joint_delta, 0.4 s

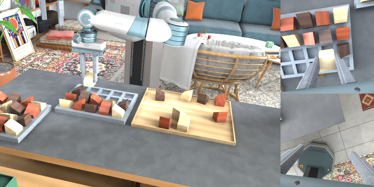R joints 108 28 -80 109 -69 102 -96, 514 -93 257, 0 0 -100, 0 -100 0, 128. L joints 91 48 -83 101 92 -97 81, 609 284 102, -1 0 -100, 46 -89 -1, 39. Torso joints 619. Base. Camera 1329 1114 620, -70 -54 -47, -64 77 7

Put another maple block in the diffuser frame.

L492498498500493508501488 B500500500
